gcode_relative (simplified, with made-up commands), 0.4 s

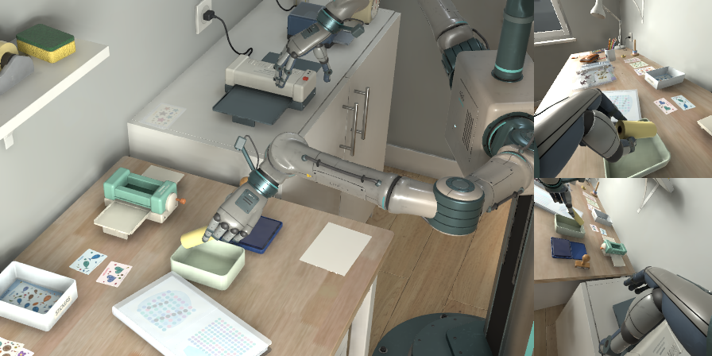R 480 -138 219, 0 0 -100, 98 18 0, 93, tips 15 -10 122, 21 103 119, 4 105 123, -13 105 119, -28 101 98. L 720 264 107, 46 -27 -85, -50 -86 0, 9, tips 15 -25 122, 16 -65 123, 7 -33 70, -8 -29 65, -17 -31 56. Camera 776 1657 1233, -10 -81 -58, -99 11 2

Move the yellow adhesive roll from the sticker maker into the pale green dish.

T2 G91 G1 X-0.1 Y0.0 Z-26.0 A0.0 B0.0 C0.0 S0.0
